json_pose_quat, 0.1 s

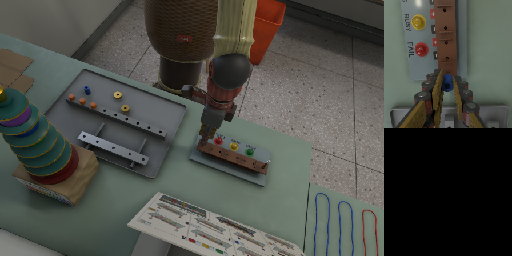R 636 99 105, 0 0 -100, 96 -27 0, 15. Base. Camera 1016 -1 743, -53 8 -84, -6 99 13
{"arm": {"position": [0.636, 0.099, 0.105], "rotation": [0.000, -0.796, -0.606, 0.001], "gripper": 0.015}, "base": [0.000, 0.000, 0.000]}

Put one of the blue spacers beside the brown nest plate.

{"arm": {"position": [0.636, 0.099, 0.092], "rotation": [0.002, -0.796, -0.606, 0.002], "gripper": 0.000}}
